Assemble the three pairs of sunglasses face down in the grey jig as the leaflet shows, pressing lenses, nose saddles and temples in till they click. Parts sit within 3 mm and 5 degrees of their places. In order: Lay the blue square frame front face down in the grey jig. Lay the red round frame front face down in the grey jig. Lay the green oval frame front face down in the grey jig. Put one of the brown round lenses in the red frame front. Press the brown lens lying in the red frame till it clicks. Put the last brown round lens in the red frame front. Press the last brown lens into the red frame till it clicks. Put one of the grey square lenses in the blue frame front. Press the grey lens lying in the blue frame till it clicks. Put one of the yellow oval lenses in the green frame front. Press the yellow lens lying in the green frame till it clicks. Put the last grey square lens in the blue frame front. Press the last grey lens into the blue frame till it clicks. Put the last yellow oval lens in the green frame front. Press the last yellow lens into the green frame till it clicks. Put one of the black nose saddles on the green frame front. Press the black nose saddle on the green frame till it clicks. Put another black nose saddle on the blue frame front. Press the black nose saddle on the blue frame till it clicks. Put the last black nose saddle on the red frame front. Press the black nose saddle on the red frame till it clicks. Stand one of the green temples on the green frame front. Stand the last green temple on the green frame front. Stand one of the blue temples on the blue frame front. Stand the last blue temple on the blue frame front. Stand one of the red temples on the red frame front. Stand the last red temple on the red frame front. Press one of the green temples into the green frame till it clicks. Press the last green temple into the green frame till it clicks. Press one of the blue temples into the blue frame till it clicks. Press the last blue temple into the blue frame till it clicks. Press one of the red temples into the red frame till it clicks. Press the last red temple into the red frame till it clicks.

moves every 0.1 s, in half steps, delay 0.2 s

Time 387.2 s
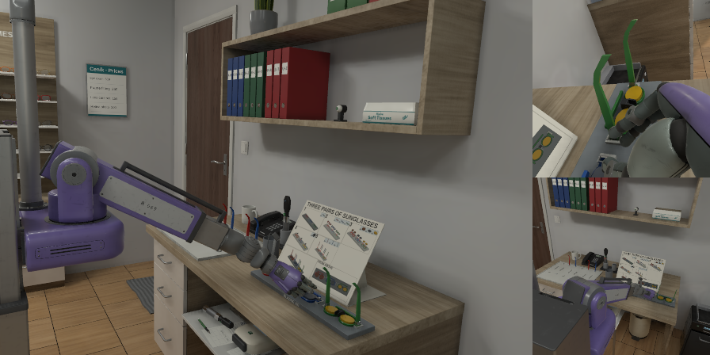C509 R539637559565560546554506416020t515530622i524565623m506565623r492531579l482532570e469596551

B504529500
B504537500
B505545500
B506551500
B506557500
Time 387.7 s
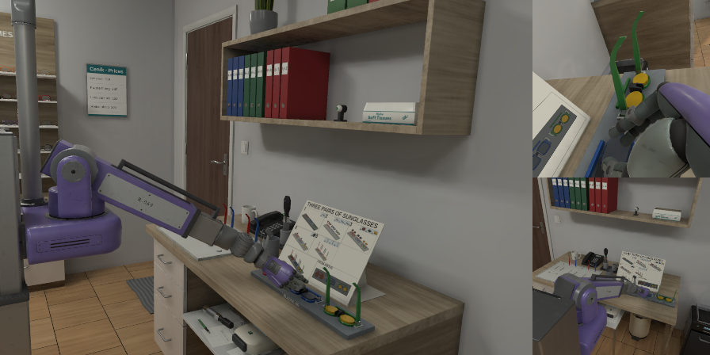C509 R531637574565560546554506416020t515530622i524565623m506565623r492531579l482532570e461596566

B506562500
B507566500
B508569500
B508571500
B508571499
